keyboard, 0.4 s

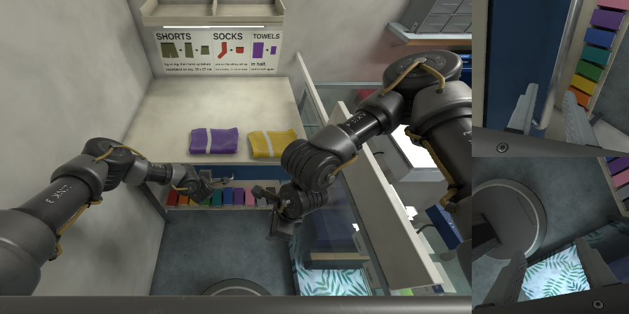R 104 577 200, -17 98 4, 26 0 97, 58. L -123 767 477, -1 74 67, 0 67 -74, 30. Base. Head 0 52. Camera 832, 0 78 62, 100 0 0

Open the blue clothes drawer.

L> f8 w7
